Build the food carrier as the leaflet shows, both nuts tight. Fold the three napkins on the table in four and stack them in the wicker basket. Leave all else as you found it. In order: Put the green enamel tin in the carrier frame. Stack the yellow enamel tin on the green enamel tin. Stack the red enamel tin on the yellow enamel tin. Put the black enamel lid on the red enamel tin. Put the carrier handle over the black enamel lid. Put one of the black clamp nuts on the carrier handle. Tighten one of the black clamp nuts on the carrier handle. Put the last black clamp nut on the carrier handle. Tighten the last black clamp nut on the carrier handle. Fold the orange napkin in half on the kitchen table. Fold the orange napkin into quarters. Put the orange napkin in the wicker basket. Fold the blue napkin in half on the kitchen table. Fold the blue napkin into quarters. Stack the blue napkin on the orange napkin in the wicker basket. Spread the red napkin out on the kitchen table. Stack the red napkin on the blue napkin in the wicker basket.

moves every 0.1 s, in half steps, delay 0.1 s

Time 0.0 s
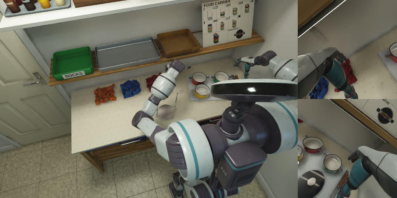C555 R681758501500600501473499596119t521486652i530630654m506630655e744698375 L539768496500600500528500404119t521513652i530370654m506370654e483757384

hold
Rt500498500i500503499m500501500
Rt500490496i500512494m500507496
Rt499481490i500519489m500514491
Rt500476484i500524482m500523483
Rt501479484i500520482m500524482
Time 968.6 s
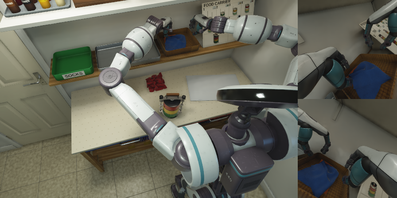C555 R573679524480589541473454585030t522533653i530583654m506583655e696642428 L528684527521592532471538412037t522471653i530413654m506413655e451664390

L499522528513492495500
L501524525515492495500
L500526523516490496500
L501530521516488496500
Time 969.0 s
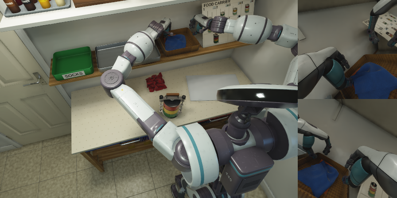C555 R573679524480589541473454585030t522533653i530583654m506583655e696642428 L528690534521587544479548415037t522471653i530413654m506413655e452668391

L504530518516490496500e501540504
L505534513512494498500e501536502
L504534511e503530503
L503536508e503526503
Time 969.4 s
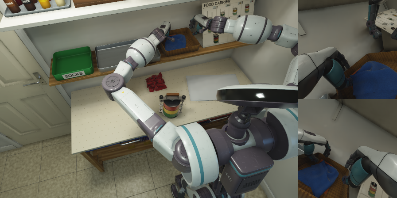C555 R573679524480589541473454585030t522533653i530583654m506583655e696642428 L529696538520583553485556418037t522471653i530413654m506413655e452676391

L501536504e503522501
L499530503e500518500
L498518501e499512498
L499514498e499510498
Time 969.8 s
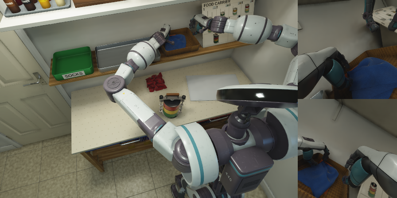C555 R573679524480589541473454585030t522533653i530583654m506583655e696642428 L529702539520582553485556419037t522471653i530413654m506413655e452680392

Le499502498
L501500497
L502502493
L502502489
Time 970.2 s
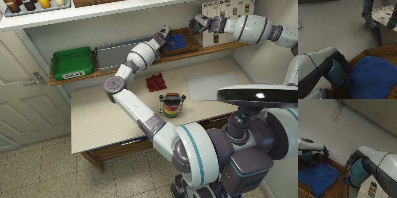C555 R573679524480589541473454585030t522533653i530583654m506583655e696642428 L529703538520583553485556418037t522471653i530413654m506413655e452682392

L503500486
L503500484
L503500484
L505500483
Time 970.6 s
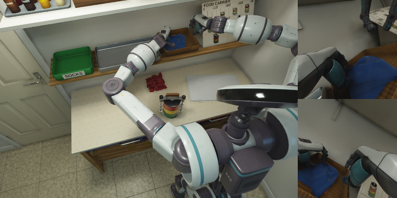C555 R573679524480589541473454585030t522533653i530583654m506583655e696642428 L529704535520582553485556419037t522471653i530413654m506413655e451683390

L505500483
L503502484
L505502483
L505500483
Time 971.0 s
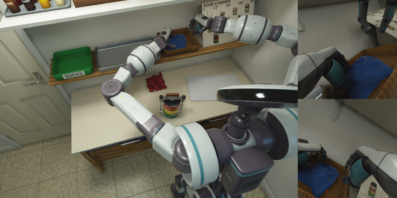C555 R573679524480589541473454585030t522533653i530583654m506583655e696642428 L530704532520583553485556418037t522471653i530413654m506413655e449684389

L505500483
L503500486
L503500490e494498496
Le497496497
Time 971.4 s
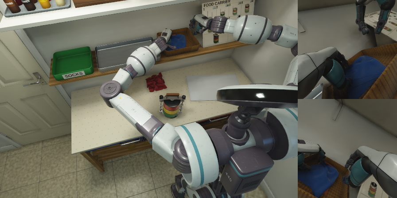C555 R573679524480589541473454585030t522533653i530583654m506583655e696642428 L531704528520583553485556419037t522471653i530413654m506413655e448685387

hold
hold
hold
hold
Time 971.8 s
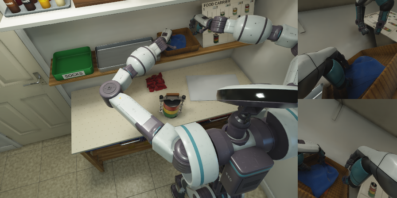C555 R573679524480589541473454585030t522533653i530583654m506583655e696642428 L532704528520583553485556418037t522471653i530413654m506413655e447684387

hold
L500492500501502497500
L501484502501504496500
L502472506501506496500
L504468511502508493500
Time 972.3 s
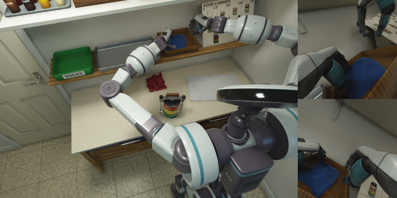C555 R573679524480589541473454585030t522533653i530583654m506583655e696642428 L532701529523582553484556419037t522471653i530413654m506413655e447684387

L509474520501512491500
L512482528499512492500e517464517
L514484533500510494500
L515490535501508496500
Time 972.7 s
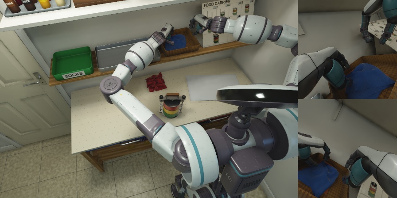C555 R573679524480589541473454585030t522533653i530583654m506583655e696642428 L534696532530580551481558420037t522471653i530413654m506413655e449678389

L513498536499508496500
L513494536501508496500
L513494536501508496500
L513502536501506496500
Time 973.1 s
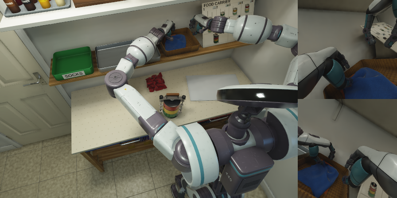C555 R573679524480589541473454585030t522533653i530583654m506583655e696642428 L537694541537579549478559422037t522471653i530413654m506413655e455673394

L510508535
L509518531499502498500
L505530519
L503534509
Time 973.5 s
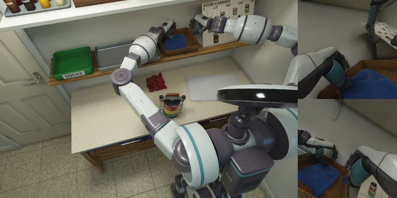C555 R573679524480589541473454585030t522533653i530583654m506583655e696642428 L539697547540579547477558422037t522471653i530413654m506413655e461675399

L499530503e500506500
L499522498e497502499
L499510498
hold
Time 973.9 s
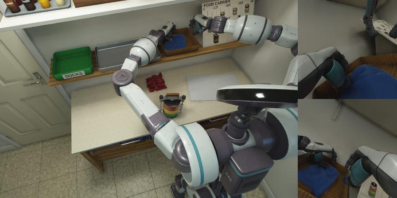C555 R573679524480589541473454585030t522533653i530583654m506583655e696642428 L540703548539579548477559422037t522471653i530413654m506413655e462677400

L501500497
L502502495
L503504490
L503502486
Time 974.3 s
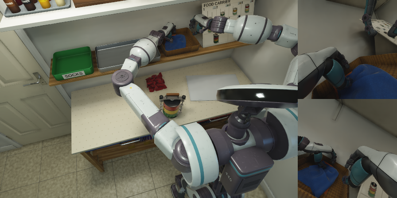C555 R573679524480589541473454585030t522533653i530583654m506583655e696642428 L540703547539579548477559422037t522471653i530413654m506413655e462677400

L505502485
L507500485
L508500487500500500500
L508500487
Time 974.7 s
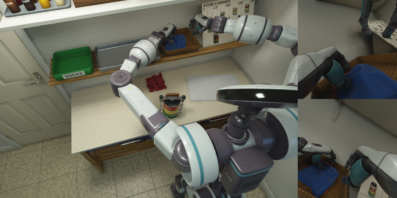C555 R573679524480589541473454585030t522533653i530583654m506583655e696642428 L541703544539578548477559422037t522471653i530413654m506413655e460677398

L506502487
L506502487
L505500490e494498494
L505500492e496498495
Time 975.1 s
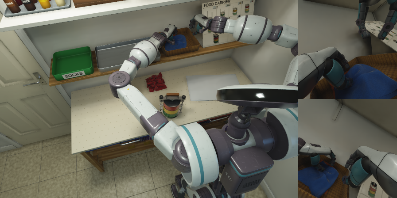C555 R573679524480589541473454585030t522533653i530583654m506583655e696642428 L542704541539579548477559422037t522471653i530413654m506413655e458677397

L504500494e497498497
hold
L500502500
hold
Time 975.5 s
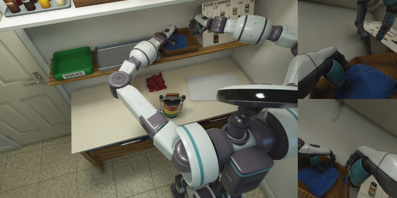C555 R573679524480589541473454585030t522533653i530583654m506583655e696642429 L543704540539579548477559422037t522471653i530413654m506413655e458677396

hold
hold
L503500497
L504500494
L505500492
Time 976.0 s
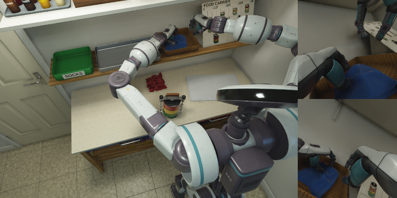C555 R573679524480589541473454585030t522533653i530583654m506583655e696642428 L543704540539579548477559422037t522471653i530413654m506413655e458677396

L509500490
L512500487
L512502487
L511500490
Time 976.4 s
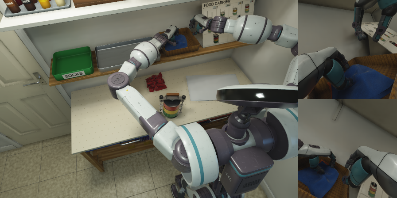C555 R573679524480589541473454585030t522533653i530583654m506583655e696642428 L545704538539579548477559422037t522471653i530413654m506413655e457679396

L512498491
L510500492
L507502495
L504502499
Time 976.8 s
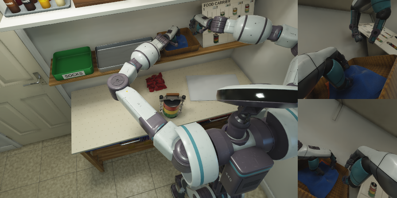C555 R573679524480589541473454585030t522533653i530583654m506583655e696642428 L547703536539579548477559422037t522471653i530413654m506413655e456681395

L502500499
hold
hold
L501490497
L501480497
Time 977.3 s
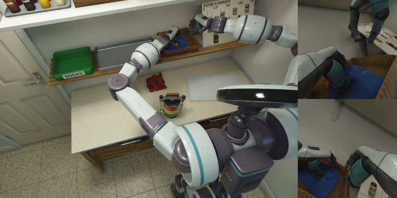C555 R573679524480589541473454585030t522533653i530583654m506583655e696642428 L548704536539579548477559422037t522471653i530413654m506413655e456681395

L501468497
L499462496
L496458495e496470495
L492458495e494464496
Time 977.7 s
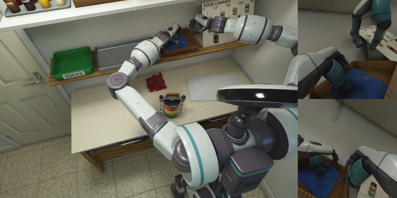C555 R573679524480589541473454585030t522533653i530583654m506583655e696642428 L548697535539578548477559422037t522471653i530413654m506413655e456678395

L487460492494498506500
L483466487490496512500
L479466482488496513500
L474474480487498511500
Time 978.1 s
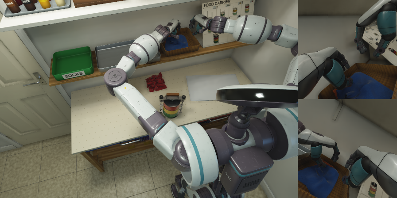C555 R573679524480589541473454585030t522533653i530583654m506583655e696643429 L545689533534583545476554419037t522471653i530413654m506413655e455669394

L470480477489498510500
L468482477491498510500
L468488475491498510500
L468490477490498508500
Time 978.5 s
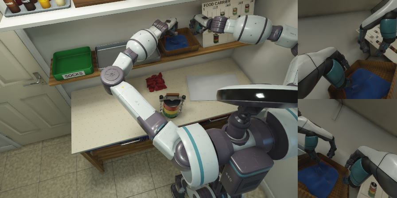C555 R573679524480589541473454585030t522533653i530583654m506583655e696642428 L539685528529587539474547416037t522471653i530413654m506413655e453662391

L468492475490498508500e488476483
L468494475492498507500e484478480
L474494480496498506500
L482502485495498504500
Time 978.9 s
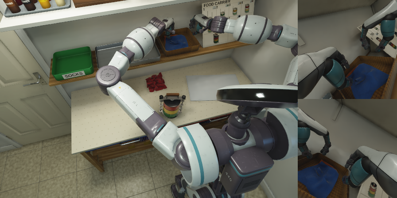C555 R573679524480589541473454585030t522533653i530583654m506583655e696642428 L532683522522591534473540412037t522471653i530413654m506413655e449658387

L490500495
L496498499
hold
hold
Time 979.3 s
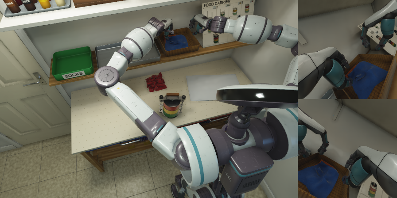C555 R573679524480589541473454585030t522533653i530583654m506583655e696642428 L530684521521592533473538412037t522471653i530413654m506413655e448657385

hold
hold
R502500487500498500500t500498500i500502500m500502500e506494494 L491500482t500501500i500499500m500499499
R507502472t500495500i500506500m500505500e513494489 L482500462501498502500
R510500452497496499500t500494500m500506500 L471498436501496502500m500499500
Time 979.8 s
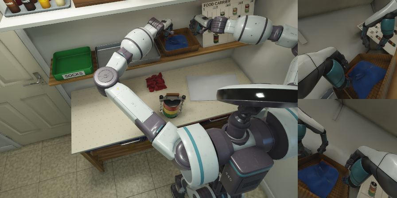C555 R573679523480589541473454585031t522532653i530583654m506584655e697642428 L529684520521592533473538411038t522471653i530413654m506413655e447657384

R512504438497496497500m500504500 L465502419501496502500
R512502434497496497500 L458500413500496500500e444498427
R511506436497494497500 L456504414498494501500e447498423
R511510441497494497500 L455508416499494503500e451502424
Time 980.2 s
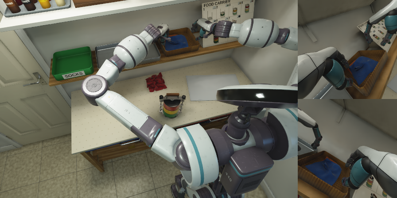C555 R576680510480590539469456584042t521527653i530589654m506589655e703642424 L521684502519592535476538411039t522472653i530412654m506412655e437657371

R509514443497494497500 L456506418499494503500e453508421
R510518445496494495500 L452508420498494501500e456508420
R509518448496494495500 L448510421499494503500e461508421
R506524451497494497500 L445516424497496503500e463512420
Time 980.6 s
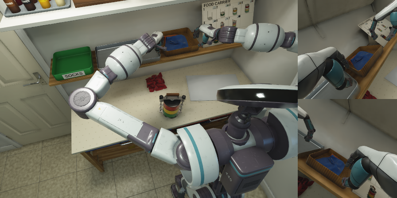C555 R579683498480591537464458583042t521527653i530589654m506589655e709643420 L511685485516592536480538410039t522472653i530412654m506412655e427659355

R503536456497494497500 L445528429497496503500e468516422
R504546463497494497500 L445540435497496503500
R502552470499494496500e511516496 L446546443498496505500
R502568471497496497500e509524501 L449562446495496504500
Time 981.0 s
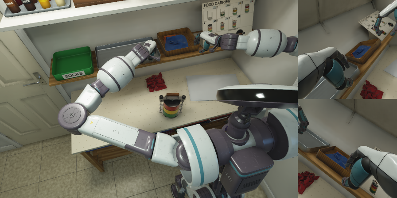C555 R580690489481591535460460582042t521527653i530589654m506589655e713646417 L499691470512593536482538409039t522472653i530412654m506412655e419662337

R499570473497496499500e507524502 L453566451497496503500
R498574477499494498500 L457570458498496505500
R497580480499494496500 L466576463498496505500
R495594485497494497500e495536515 L476590475497496503500
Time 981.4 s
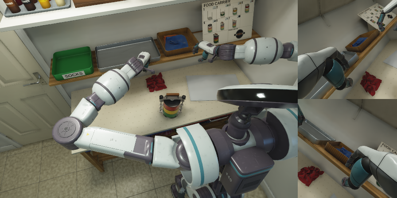C555 R579706483481592534456461581042t521527653i530589654m506589655e714651418 L489706460508593535483536408039t522472653i530412654m506412655e416668323

R491592493497494497500e493536517 L487586488497496503500
R487594500497494497500e487538522 L494588500496496501500
R482592504497494499500e481538524 L500590506496496501500e502520516
R479592507497494499500e475536526 L502590510496496501500
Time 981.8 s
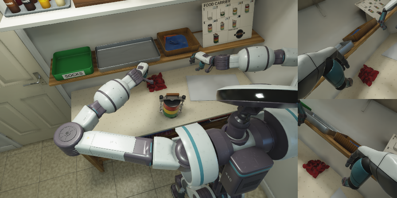C555 R577726482482593531452464580042t521527653i530589654m506589655e712659422 L487725457505594533486533407039t522472653i530412654m506412655e415675320

R479592507497494499500e473538527 L502588512496496501500
R478594510496494499500e473542527 L503592514
R477592513495494498500e469544526 L504590516496498501500
R473588514497494497500e465542527 L500590519496498501500
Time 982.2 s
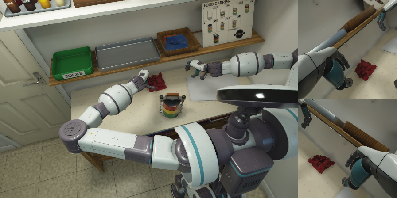C555 R573743483482594528449466579042t521527653i530589654m506589655e706667427 L487742460504595530487531406039t522472653i530412654m506412655e416680326

R469586515497494499500e461542529 L504592522496496499500
R467588516497494499500e458540530 L504596524496496499500
R465576521497494497500 L507586531496496501500
R461570522494494496500 L510582541494496502500
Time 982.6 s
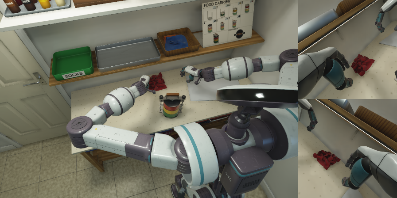C555 R566764487483595525444470577042t521527653i530589654m506589655e697676434 L488764465503596527490527404039t522472653i530412654m506412655e418687334

R459570523494496496500 L513582548494494500500
R459562528495496498500e442526527 L516576556494494500500
R455556529495496498500e439520526 L515572560494496502500
R454550531497496497500e437518525 L517566566494496502500
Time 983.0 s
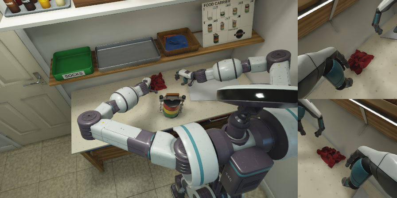C555 R557778492485597520440475576042t521527653i530589654m506589655e685682440 L490781476502598521493522403039t522472653i530412654m506412655e423695347

R455550529497496497500e438518522 L519564563494496502500
R462536524497496497500 L517550553496496501500
R473520518 L512532540
R486510509 L506516521
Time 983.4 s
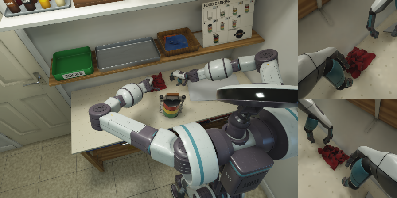C555 R549786497487598516438479575042t521527653i530589654m506589655e672685445 L493792487501598517495518402039t522472653i530412654m506412655e432701362

R498504501500500500500 L502504506500500500500
hold
hold
hold
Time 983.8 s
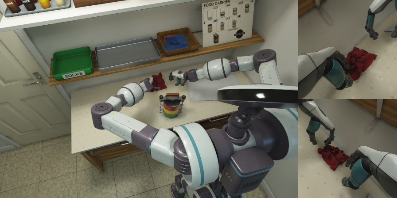C555 R547787498487598516437479575042t521527653i530589654m506589655e670685445 L494794489501598517496517402039t522472653i530412654m506412655e434702365

hold
hold
hold
L502508506496494499500t500499500i500501500m500502500
